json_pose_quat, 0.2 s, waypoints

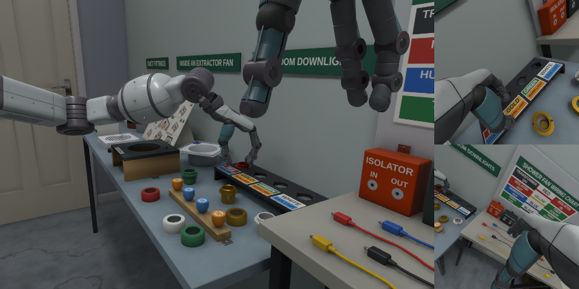R 552 -369 356, 0 0 -100, 100 0 0, 119, tips 21 -14 152, 30 130 154, 6 130 155. L 823 145 110, 2 -1 -100, -95 31 -2, 44, tips 21 -26 153, 30 -90 155, 5 -91 154. Base. Camera 332 -561 379, 49 83 -25, 86 -50 1
{"right": {"position": [0.552, -0.369, 0.356], "rotation": [0.001, -0.707, -0.707, 0.000], "gripper": 0.119, "thumb": [0.021, -0.014, 0.152], "index": [0.030, 0.130, 0.154], "middle": [0.006, 0.130, 0.155]}, "left": {"position": [0.823, 0.145, 0.110], "rotation": [0.005, -0.589, 0.808, -0.010], "gripper": 0.044, "thumb": [0.021, -0.026, 0.153], "index": [0.030, -0.090, 0.155], "middle": [0.005, -0.091, 0.154]}, "base": [0.000, 0.000, 0.000]}

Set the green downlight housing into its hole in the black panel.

{"right": {"rotation": [0.000, -0.707, -0.707, 0.001]}, "left": {"position": [0.791, 0.190, 0.105], "rotation": [0.006, -0.641, 0.768, -0.010], "index": [0.030, -0.089, 0.155]}}
